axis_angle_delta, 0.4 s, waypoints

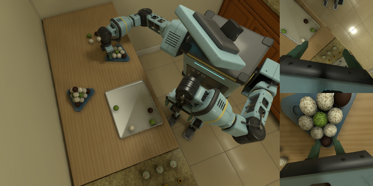R 234 -666 36, 0 -1 -100, 40 92 -1, 40. L 431 -4 325, 0 0 -100, 0 100 0, 110. Base. Camera 813 77 1151, -37 -29 -88, -62 79 -1

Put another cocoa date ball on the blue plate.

right position: 0.0 0.0 1.3; rotation: 0.40 0.51 -0.76 0.6; gripper: 4.4
left position: 0.0 0.0 0.0; rotation: -0.89 -0.44 -0.15 0.2
base: 0.0 0.0 0.0
